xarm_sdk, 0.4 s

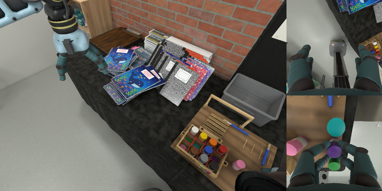R 87 -570 67, 0 0 -100, -81 -59 0, 15, tips 19 -16 130, 19 16 130, -19 14 130, -19 -14 130. L 503 96 486, 0 0 -100, 0 -100 0, 112, tips 19 66 131, 19 -66 131, -19 -66 131, -19 66 131. Base. Camera 127 -18 778, 62 -13 -78, -21 -98 0
right.set_servo_cartesian([87.2, -569.8, 67.0, -179.9, 0.1, -53.7])
right.set_gripper_position(115)
right.move_thumb(18.5, -15.7, 130.0)
right.move_index(18.6, 15.6, 130.2)
right.move_middle(-18.6, 14.5, 129.9)
right.move_ring(-18.6, -13.8, 130.3)
left.set_servo_cartesian([503.3, 95.7, 486.2, -179.9, 0.1, 0.0])
left.set_gripper_position(850)
left.move_thumb(18.6, 66.1, 131.0)
left.move_index(18.6, -66.1, 131.0)
left.move_middle(-18.6, -66.1, 131.0)
left.move_ring(-18.6, 66.1, 131.0)
base.move(0.0, 0.0, 0.0)

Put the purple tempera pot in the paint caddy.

right.set_servo_cartesian([126.4, -528.6, 122.7, -179.7, 0.0, -53.8])
right.set_gripper_position(1)
right.move_thumb(18.7, -4.7, 126.0)
right.move_index(18.6, -2.5, 122.2)
right.move_middle(-18.6, -2.5, 123.0)
right.move_ring(-18.6, 3.3, 122.2)
left.set_servo_cartesian([503.3, 95.9, 486.3, -180.0, 0.1, 0.0])
base.move(0.0, -0.1, 0.0)
